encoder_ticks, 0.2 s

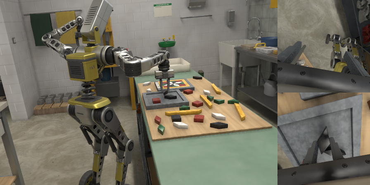R joints 96 135 -95 134 -93 93 -38, 144 -470 933, 0 0 -100, 62 -79 0, 30. L joints 170 72 -129 115 -54 115 -137, 281 339 1179, 0 0 -100, 0 -100 0, 110. Torso joints 398. Base. Camera -1076 -1127 1368, 78 55 -31, 55 -83 -8
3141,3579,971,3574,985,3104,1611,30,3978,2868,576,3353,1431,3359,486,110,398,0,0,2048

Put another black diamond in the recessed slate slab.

3139,3579,957,3574,975,3091,1611,20,3978,2868,576,3353,1431,3359,486,110,398,0,0,2048
